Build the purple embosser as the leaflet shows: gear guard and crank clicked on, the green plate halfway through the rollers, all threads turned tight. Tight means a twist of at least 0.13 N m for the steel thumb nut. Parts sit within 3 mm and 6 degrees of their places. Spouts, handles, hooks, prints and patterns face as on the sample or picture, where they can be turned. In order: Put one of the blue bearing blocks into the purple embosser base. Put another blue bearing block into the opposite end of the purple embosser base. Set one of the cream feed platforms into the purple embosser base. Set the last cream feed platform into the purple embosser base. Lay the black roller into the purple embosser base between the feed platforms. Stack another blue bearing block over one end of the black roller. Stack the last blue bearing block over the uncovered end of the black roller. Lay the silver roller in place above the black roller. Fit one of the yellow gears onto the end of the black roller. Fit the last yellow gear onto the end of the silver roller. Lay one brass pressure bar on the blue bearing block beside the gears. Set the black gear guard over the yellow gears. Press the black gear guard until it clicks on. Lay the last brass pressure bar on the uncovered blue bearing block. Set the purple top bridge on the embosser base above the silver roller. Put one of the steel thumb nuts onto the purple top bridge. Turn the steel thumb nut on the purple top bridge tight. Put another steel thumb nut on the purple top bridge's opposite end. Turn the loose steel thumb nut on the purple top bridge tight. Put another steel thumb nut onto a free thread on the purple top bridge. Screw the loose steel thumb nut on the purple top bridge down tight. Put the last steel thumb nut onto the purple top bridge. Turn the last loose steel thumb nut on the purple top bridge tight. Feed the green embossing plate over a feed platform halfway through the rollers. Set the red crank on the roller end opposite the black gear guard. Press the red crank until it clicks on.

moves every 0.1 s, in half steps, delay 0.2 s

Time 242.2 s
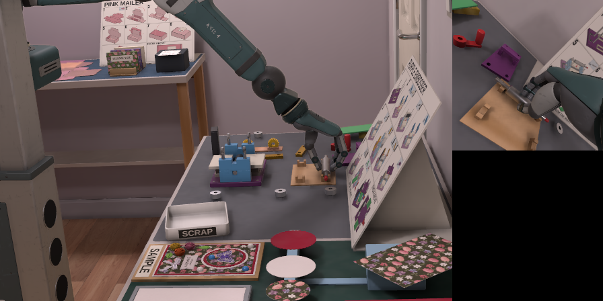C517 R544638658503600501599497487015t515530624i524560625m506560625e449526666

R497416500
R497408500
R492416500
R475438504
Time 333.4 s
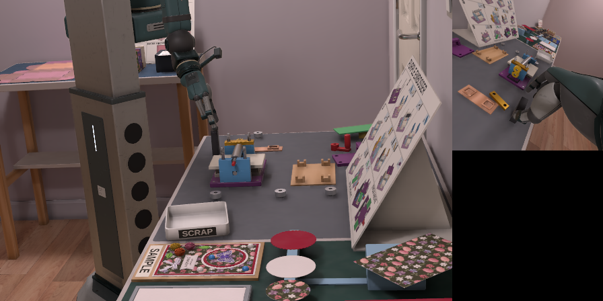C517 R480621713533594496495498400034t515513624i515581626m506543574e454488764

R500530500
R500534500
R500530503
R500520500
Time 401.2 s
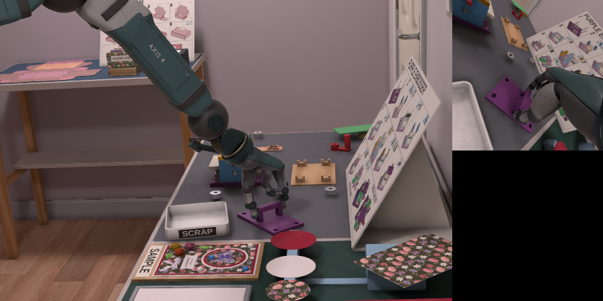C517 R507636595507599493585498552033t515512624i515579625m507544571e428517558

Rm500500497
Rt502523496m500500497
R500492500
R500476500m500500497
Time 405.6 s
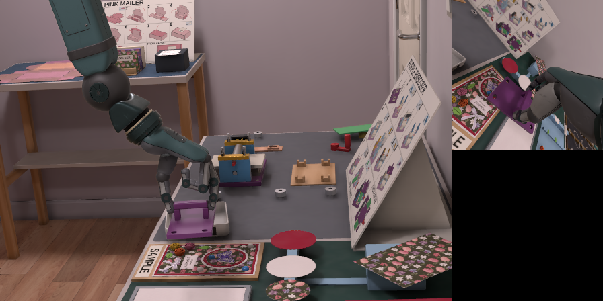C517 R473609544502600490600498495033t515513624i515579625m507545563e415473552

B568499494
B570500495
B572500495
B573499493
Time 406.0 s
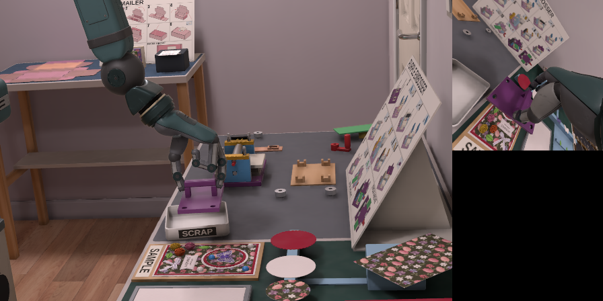C517 R476609567501600490600498493033t515513624i515579625m507545563e418473573

B574499492
B573500495
B572500495
B569500493
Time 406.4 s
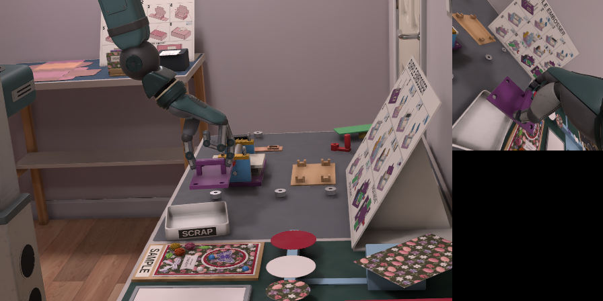C517 R481609600501600490600498491033t515513624i515579625m507545563e424473611

B568499493
B565499494
B562500495
B558500497
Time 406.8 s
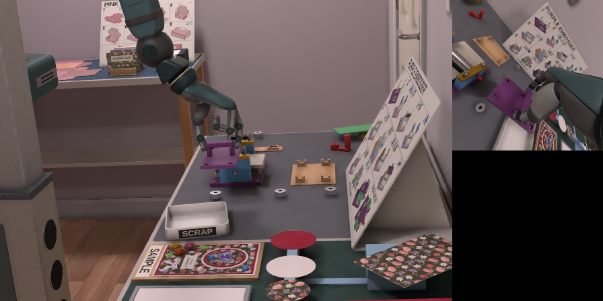C517 R486609627501599490599498489033t515513624i515579625m507545563e429473638

B553500495
B547500495
B543500496
B538500496
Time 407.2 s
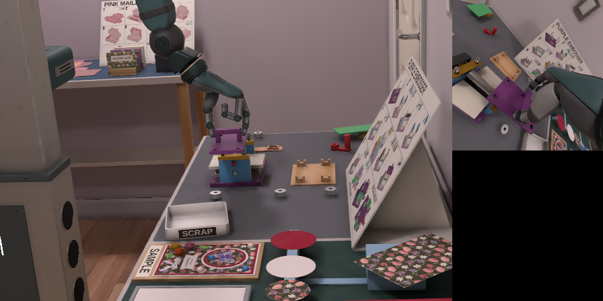C517 R490609647501599490599498488033t515513624i515579625m507545563e432473656

B531500497
Rt503522496 B525500498
B518500498
B511500499
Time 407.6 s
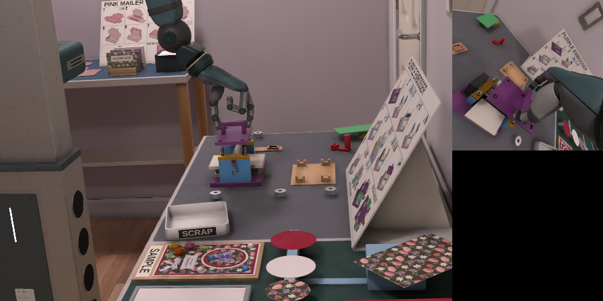C517 R493609662501599490599498487033t516513624i515579625m507545563e436473674

B505500500
hold
hold
hold
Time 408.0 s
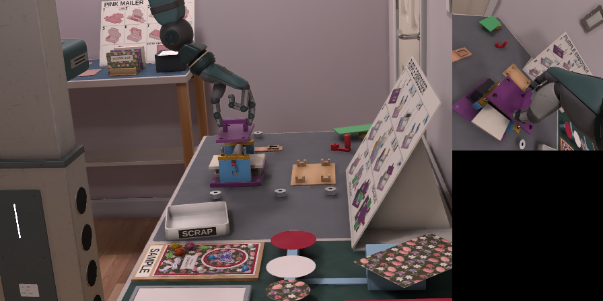C517 R493609664501599490599498487034t517513624i515579625m507545563e436473677

hold
R500504503500498500500
R500508506t500522496
R502508507499496501500
R500508506
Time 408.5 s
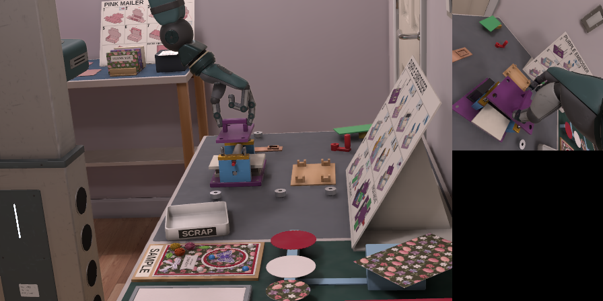C517 R493609665501599490599498487034t517513624i515579625m507545563e436474677

hold
R499502501
hold
hold
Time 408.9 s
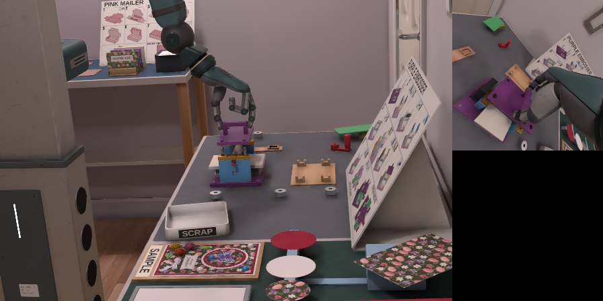C517 R493611666500599489599499489034t516513624i515579625m507545563e438475677

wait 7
R500504503499498499500
R500508503
R500510500
R500512500
R500512500
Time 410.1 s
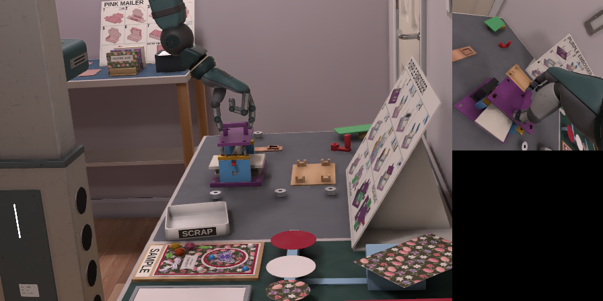C517 R493612666501599489599498490034t516513624i515579625m507545563e439476677

R500508500
R500506500
hold
hold
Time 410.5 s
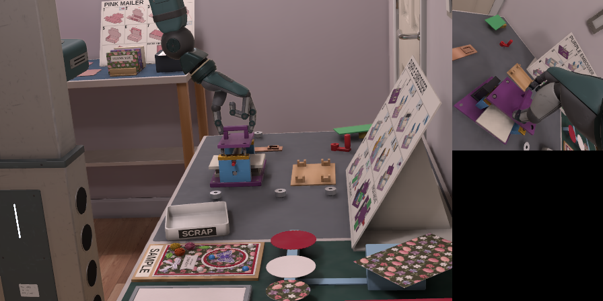C517 R494614666501599489599498490033t517513624i515579625m507545563e440477677

R500500500t499522497
hold
R501488501
R501478501
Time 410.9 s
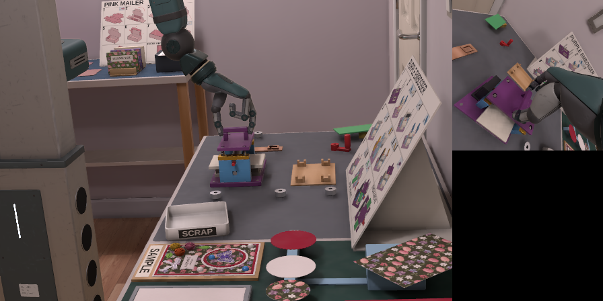C517 R493615666501599489599498490034t517513624i515579625m507545563e440478677

R500476500
R499478501
R500486503
hold
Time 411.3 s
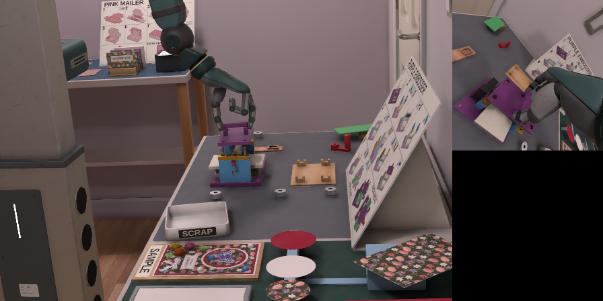C517 R493611666501599489599498490034t515512624i515578625m507545563e438475677

R500500500
hold
hold
hold
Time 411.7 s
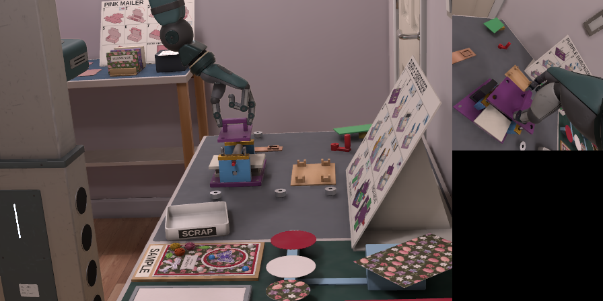C517 R493609666501599489599498490034t515512624i515578625m507545563e437474678

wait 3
R501492501
R502486507501500499500
R503488520504502498500
R506494531507502498500
R508498538508502500500t502523496
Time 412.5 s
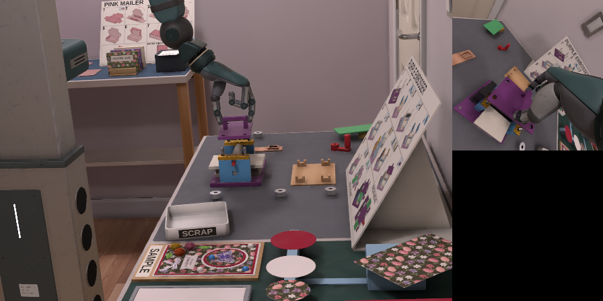C517 R494607668502600490599497489034t515512624i515578625m507545563e436472679

R508500538508502500500
R506504528507502498500
R503506514
R502504507
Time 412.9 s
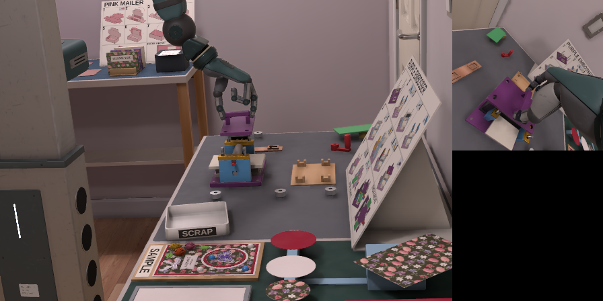C517 R495608675502600496599497488034t515513624i515578625m507545563e436473682

hold
hold
hold
B496500500
B485500500
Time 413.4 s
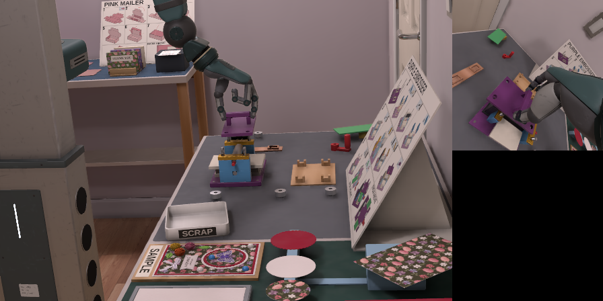C517 R496608676503600496599497488034t515513624i515578625m507545563e437473682

B474500500
B471500500
B481500500
hold
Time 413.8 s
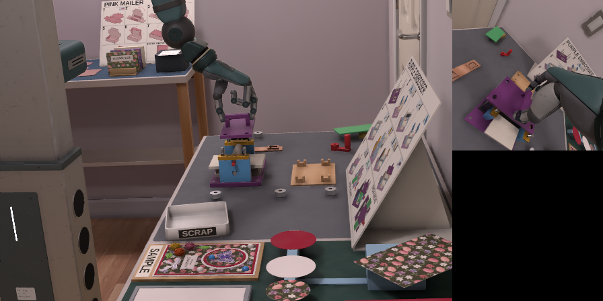C517 R495608671502600496599497488034t515513624i515578625m507545563e436473677

hold
hold
hold
hold
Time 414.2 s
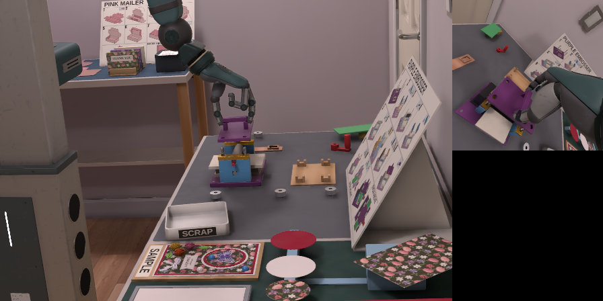C517 R494608666502600496599497488034t515513624i515578625m507545563e435473672

hold
hold
hold
hold
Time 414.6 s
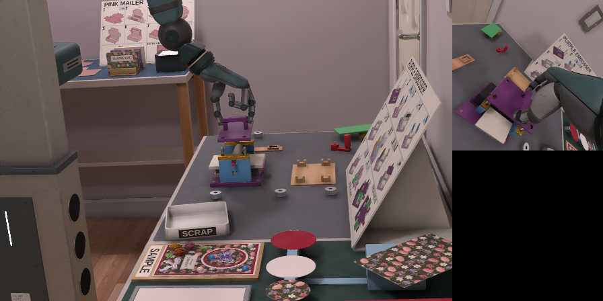C517 R494608666503600496599497488034t515513624i515578625m507545563e435473672

hold
R500506500t503523497
R500514500
R500516500
